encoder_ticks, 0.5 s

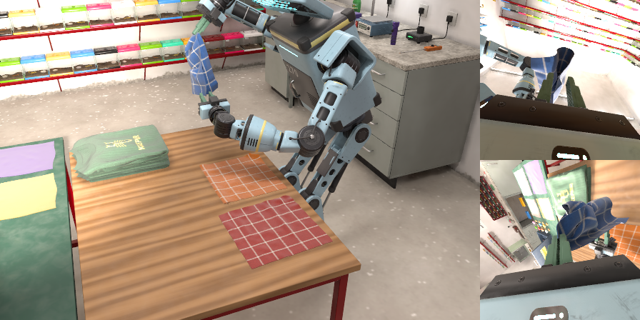R joints 142 26 -78 104 76 -90 -14, 535 -53 1249, 71 14 -69, -70 0 -72, 3. L joints 67 31 -40 87 141 -56 -81, 544 58 1031, 1 -98 18, 100 1 0, 26. Torso joints 417. Base. Camera 998 1635 1693, -30 -81 -50, -93 36 -2
3667,2341,1162,3231,2915,1026,1884,3,2810,2400,1596,3038,3657,1413,1128,26,417,0,0,2048

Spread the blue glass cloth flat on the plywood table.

3667,2341,1162,3232,2914,1026,1885,0,2817,2384,1591,3031,3653,1410,1133,26,417,0,0,2048
